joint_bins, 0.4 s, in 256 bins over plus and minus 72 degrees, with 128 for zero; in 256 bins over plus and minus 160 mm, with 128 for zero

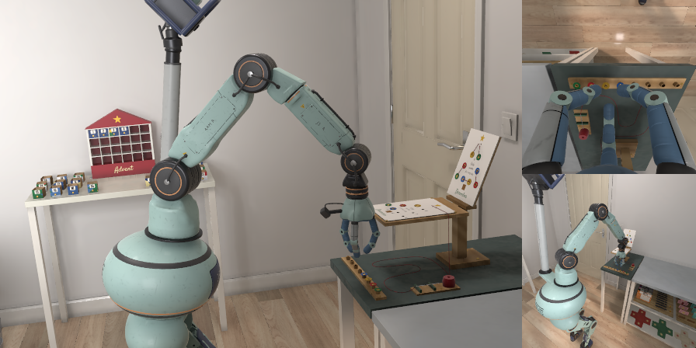R joints 15 28 103 3 42 -87, 463 -125 907, -1 1 -100, 35 94 0, 28, tips 0 -22 147, 19 11 147, -19 11 147. Torso joints 269. Base. Camera 228 -1695 1517, -1 97 -24, 100 -1 -7

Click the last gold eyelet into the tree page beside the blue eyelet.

127 143 120 129 122 129 50 128 128 128 128 128 128 128 128 128 128 128 128 128
